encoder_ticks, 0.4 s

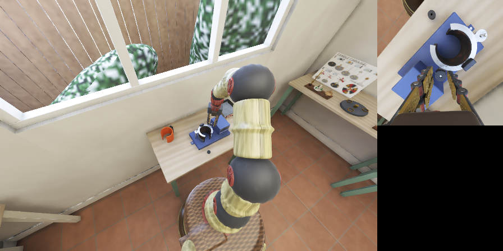R joints 24 11 38 89 0 42 -168, 537 -224 150, 1 0 -100, 59 81 0, 33. Torso joints 259. Camera 46 161 923, 55 -23 -80, -38 -93 0
2320,2169,2483,3056,2049,2523,135,33,259

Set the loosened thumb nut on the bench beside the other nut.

2319,2171,2482,3055,2046,2525,353,33,259
